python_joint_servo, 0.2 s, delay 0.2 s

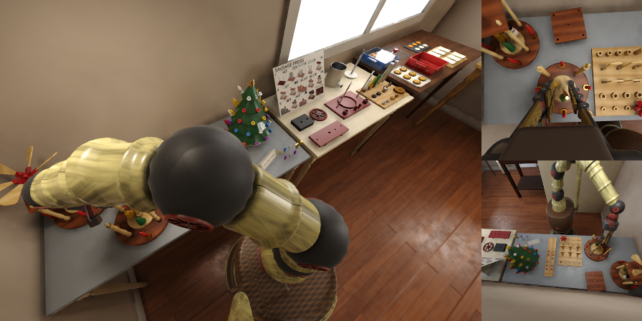R joints -58 7 29 85 -20 46 60, 429 504 975, 33 6 -94, 17 -99 -1, 30. Torso joints 112. Base. Camera 39 170 1589, 50 -21 -84, -38 -92 1
arm.servo_j([-1.008, 0.131, 0.505, 1.485, -0.349, 0.807, 1.053])
arm.gripper.move(0.030)
torso.move(0.112)
base.move(0.000, 0.000, 0.000)

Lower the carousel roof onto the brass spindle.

arm.servo_j([-1.007, 0.119, 0.485, 1.476, -0.336, 0.844, 1.033])
